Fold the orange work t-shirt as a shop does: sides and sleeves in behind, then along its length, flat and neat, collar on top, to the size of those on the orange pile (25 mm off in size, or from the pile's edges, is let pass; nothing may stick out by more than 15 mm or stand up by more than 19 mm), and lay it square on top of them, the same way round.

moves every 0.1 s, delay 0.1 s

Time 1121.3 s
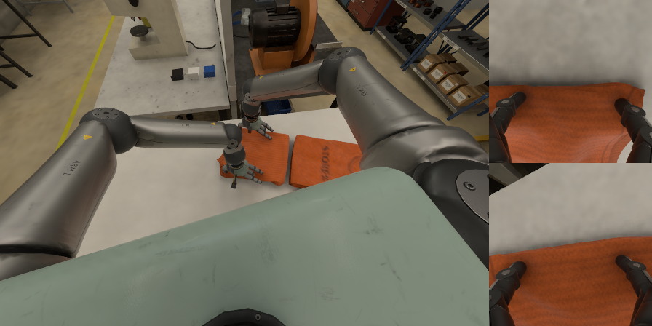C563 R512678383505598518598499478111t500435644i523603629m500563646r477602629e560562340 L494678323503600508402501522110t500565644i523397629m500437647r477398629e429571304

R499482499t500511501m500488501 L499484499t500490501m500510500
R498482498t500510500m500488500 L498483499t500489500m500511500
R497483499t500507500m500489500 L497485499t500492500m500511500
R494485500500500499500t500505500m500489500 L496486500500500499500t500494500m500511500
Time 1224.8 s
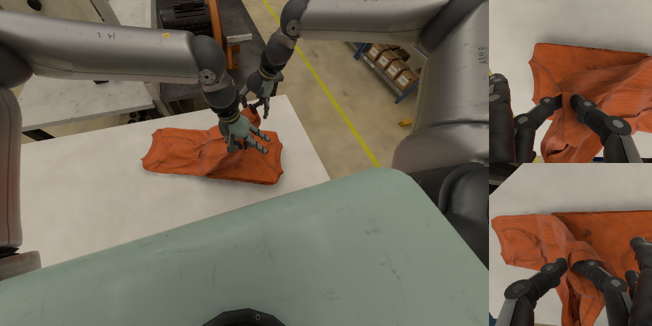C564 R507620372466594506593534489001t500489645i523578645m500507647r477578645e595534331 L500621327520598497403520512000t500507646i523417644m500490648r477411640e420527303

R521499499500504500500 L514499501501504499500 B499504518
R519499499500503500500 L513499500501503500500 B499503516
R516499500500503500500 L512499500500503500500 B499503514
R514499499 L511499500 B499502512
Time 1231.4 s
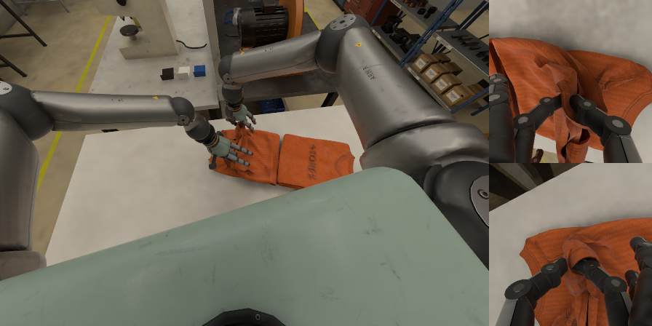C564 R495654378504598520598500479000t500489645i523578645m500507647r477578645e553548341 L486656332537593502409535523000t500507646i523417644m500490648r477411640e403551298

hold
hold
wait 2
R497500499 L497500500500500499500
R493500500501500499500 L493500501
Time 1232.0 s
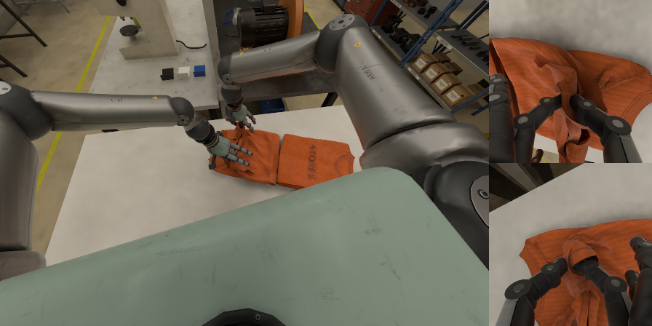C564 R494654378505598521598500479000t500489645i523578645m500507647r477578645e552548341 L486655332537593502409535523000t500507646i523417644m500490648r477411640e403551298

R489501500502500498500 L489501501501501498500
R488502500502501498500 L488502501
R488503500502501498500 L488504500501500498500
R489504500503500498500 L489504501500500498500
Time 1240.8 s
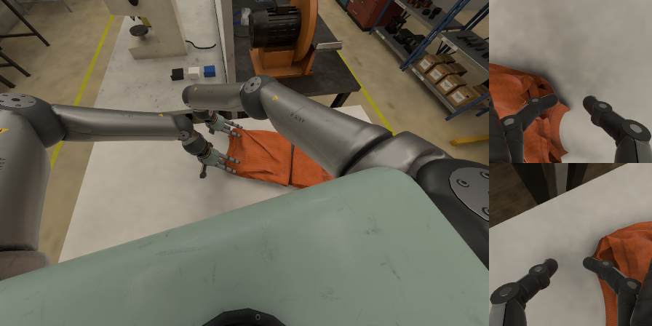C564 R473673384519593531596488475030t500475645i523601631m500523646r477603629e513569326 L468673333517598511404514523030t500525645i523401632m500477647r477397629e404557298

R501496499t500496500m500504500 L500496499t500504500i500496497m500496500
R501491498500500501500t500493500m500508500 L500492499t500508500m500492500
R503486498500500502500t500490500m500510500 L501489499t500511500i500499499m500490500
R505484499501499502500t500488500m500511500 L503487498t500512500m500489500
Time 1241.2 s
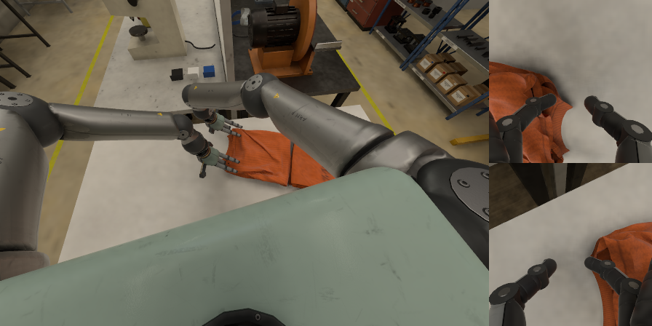C564 R473672383519593531596489475036t500472645i523601631m500526647r477603629e514567327 L468672333517598511404514523037t500528645i523397629m500473647r477397629e403556298

R507485499500499502500t500487500m500512500 L504486498t500512500i500499499m500488500
R507485499500500502500t500489500m500510500 L504485499t500511500m500490500
R508485499 L505485499t500507500
R509484499499500501500 L506486499499500501500
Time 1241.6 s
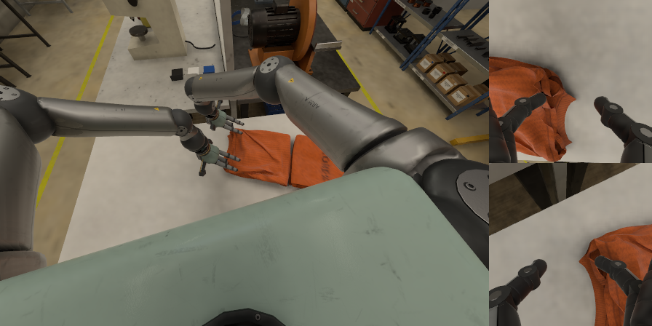C564 R475666384516594531597492476062t500459645i523601631m500540647r477603629e521562332 L469666333517598511404514523062t500540645i523399631m500460647r477397629e402552298

R511486499 L507486498
R512486499499499501500 L509486498499500500500
R513487498 L511487498499500500500
R514488499499500501500 L512488498499500500500
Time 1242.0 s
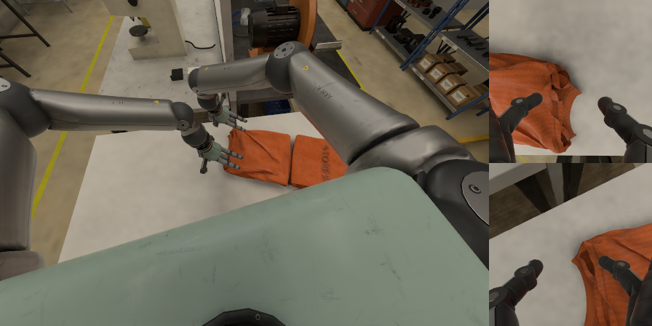C564 R479660383514594531597493476069t500456645i523601631m500542647r477603629e528557336 L472660332516598510404514523069t500544645i523399631m500457647r477397629e404549298

R515490499 L512489498499500501500
R515491499499500500500 L512490498e511492506
R513492498 L511492498499500500500
R512493498499500501500 L510493497
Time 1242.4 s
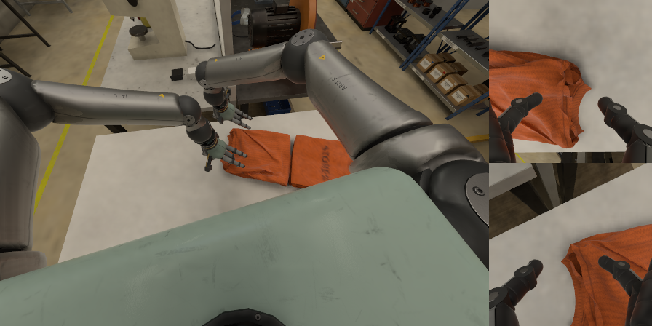C564 R485656383514595530597493477069t500456645i523601631m500542647r477603629e536553338 L477656332515598509403513522069t500544645i523399631m500457647r477397629e407546300

R509495498 L507495498499500500500
hold
hold
hold
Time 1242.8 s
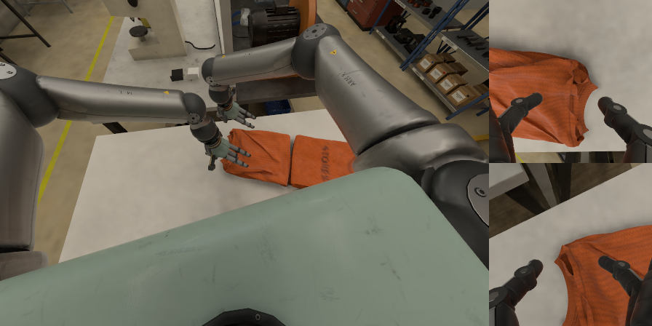C564 R488654383513595529597494477069t500456645i523601631m500542647r477603629e540551339 L480654332516599507403514522069t500544645i523399631m500457647r477397629e409546301

hold
hold
R500499499
R499500499
hold
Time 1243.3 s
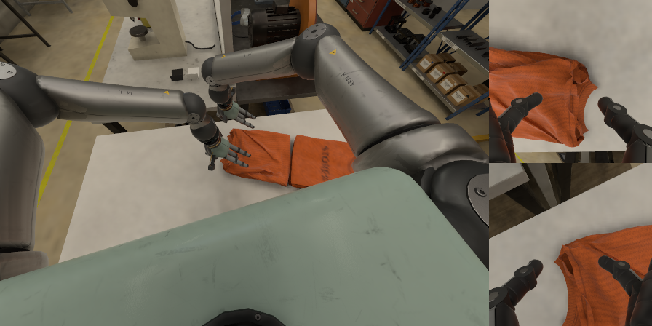C564 R488654383513595529597494477069t500456645i523601631m500542647r477603629e540551339 L480654332516599507404514522069t500544645i523399631m500457647r477397629e410546301

hold
hold
R500503499t500502500i500502498m500497500 L501503499
R500507499t500505500m500495500 L502508499501500501500
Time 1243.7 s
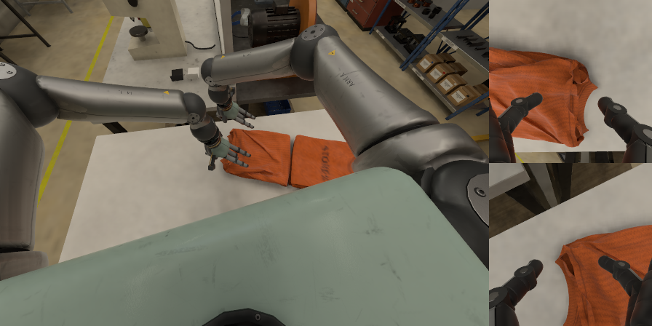C564 R488655383513595529597494477069t500456645i523601631m500542647r477603629e540552339 L480654332516599507404514522069t500544645i523399631m500457647r477397629e410546301

R499510498501500499500m500495500 L502511499
R499510498t500505500m500496500 L502512500500500501500
R498511498t500502500i500502498m500496500 L501513500500500502500
R499512498t500506499i500500499m500489499r500497502 L501513499
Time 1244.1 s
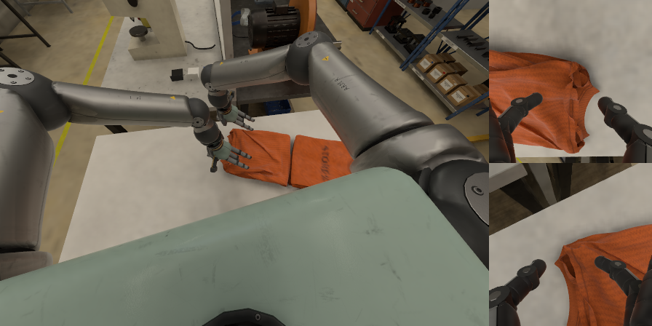C564 R488659383514595529597493477059t500460645i523600631m500537647r477603629e538554339 L480660332514599507403512523069t500544645i523399631m500457647r477397629e412549302

R499514498501500500500t500501500i500503497m500499500r500500499 L502514499501499501500
R500514499t500501500i500503498r500501499 L502515500501499501500
R500514499i500502498 L501514499
R500514498501500500500i500504496 L500515498500500501500
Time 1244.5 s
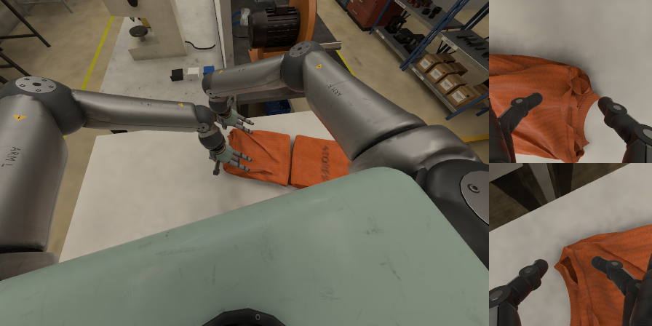C564 R487665383514594530597493476054t500463645i523600632m500534646r477602629e536558338 L481666332512599508403510522069t500544645i523399631m500457647r477397629e415553303

R500513498 L500514499
R500513499501500499500 L500514499e505508501
R500512499i500501499 L500512499
R500511499501500500500 L500511499
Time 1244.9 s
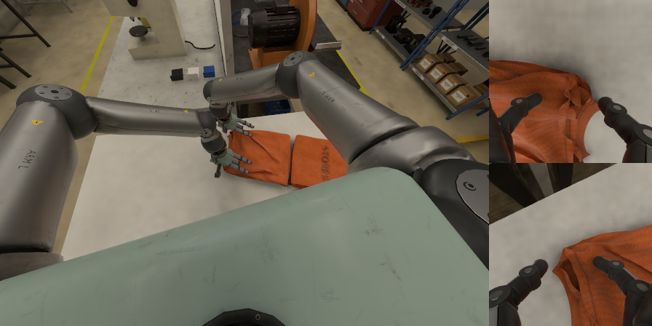C564 R487672383515594531597493476055t500462645i523603629m500535647r477603629e533563336 L481673332511599508403509522069t500544645i523399631m500457647r477397629e417557303

R501509499 L501511499
R501508498 L501509499
R500505498 L500505499
R500501499
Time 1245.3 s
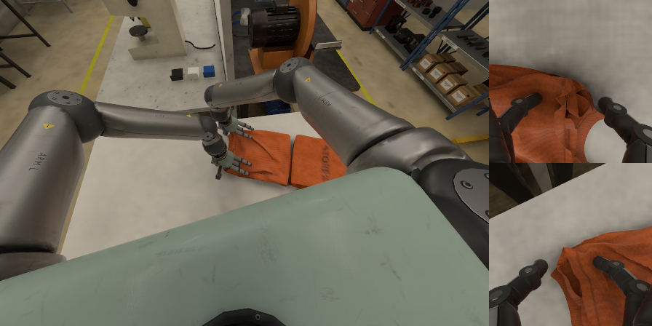C564 R487676383515594531597493476055t500462645i523602629m500535647r477603629e532565335 L481677332511599508403509522069t500544645i523399631m500457647r477397629e418560303

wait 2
Rm500501500
hold
R501499499t500504500m500497500
R502499498500501499500t500505500m500495500
R503499498t500505500
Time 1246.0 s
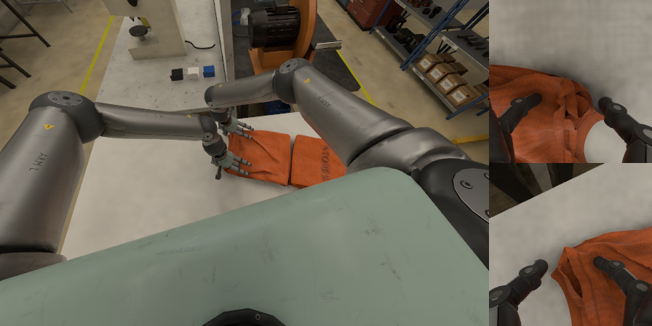C564 R487676383515594531597493476053t500464645i523602629m500535647r477603629e532566335 L481677332512599508403510522069t500544645i523399631m500457647r477397629e418560303

R503500498500500499500t500505500m500495500
R504499498500500498500t500505500m500495500
R504499498t500505500m500495500
R503499498500501499500t500506500m500495500
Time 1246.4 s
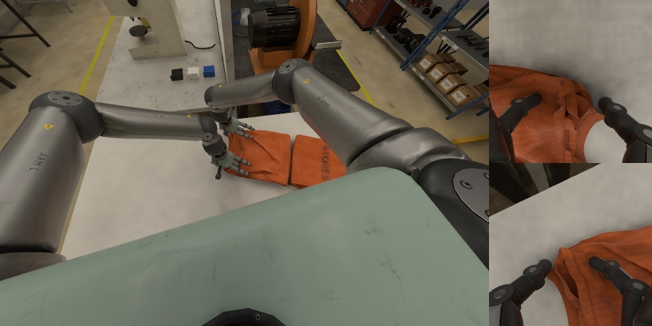C564 R488676383517594531597491476043t500468645i523602629m500530647r477603629e532566335 L481677332512599508403510522069t500544645i523399631m500457647r477397629e418560303

R503499498500501499500t500506500m500495500
R503499498500500498500t500506500m500495500
R504499498499500498500t500506500m500495500
R503499498499501498500t500506500m500495500
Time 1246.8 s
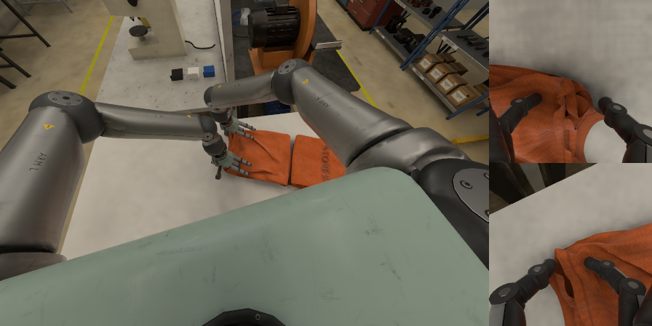C564 R490676382519593531596488475030t500475645i523602629m500523646r477603629e531566335 L481677332512599508403510522069t500544645i523399631m500457647r477397629e418560303

R503499498500501498500t500506500m500495500
R503499498500501498500t500506500m500495500
R504499498500501497500t500506500m500495500
R503499498499501497500t500506500m500495500
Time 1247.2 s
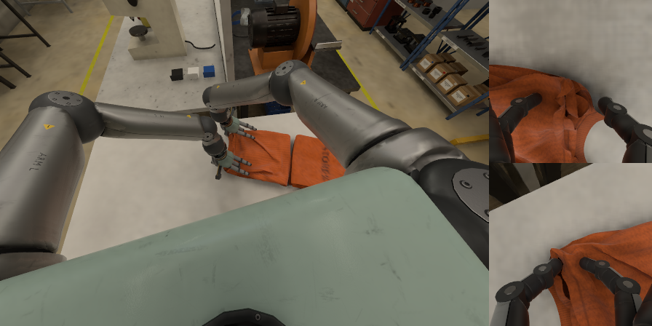C564 R491676382522593530595486474019t500481645i523602629m500518646r477603629e530566334 L481677332512599508403510522069t500544645i523399631m500457647r477397629e418560303

R503500498499501497500t500506500m500495500
R503499498500501497500t500506500m500495500
R503499498t500506500m500495500
R503498498t500506500m500495500
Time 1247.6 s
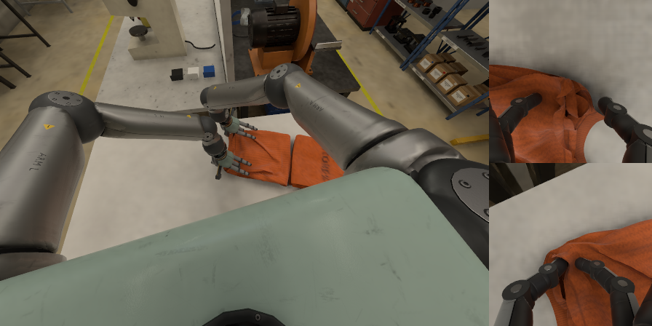C564 R492676382527592529594481472006t500488645i523602629m500512646r477603629e527567333 L481677332512599508403510522069t500544645i523399631m500457647r477397629e418560303

Rt500506500m500495500
R502499499t500506500m500495500
Rt500507499m500494499
Rm500492499
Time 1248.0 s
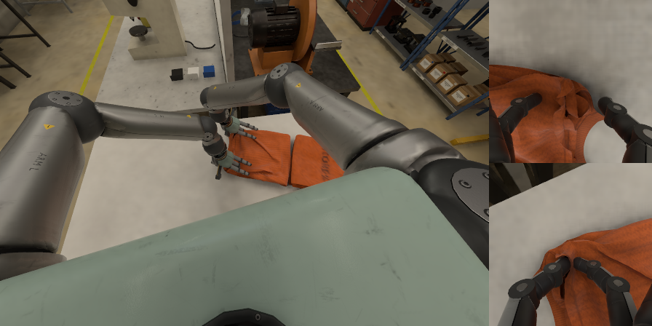C564 R493676381527592529594481472001t500491646i523602629m500510648r477603629e527567333 L481677332512599508403510522069t500544645i523399631m500457647r477397629e418560303

Rt500507497i500500501m500492497r500499501
Rt500512494i500497503m500484492r500495504
Rt500517492i500494505m500477488r500494505
Rt500517491i500492507m500475487r500494505
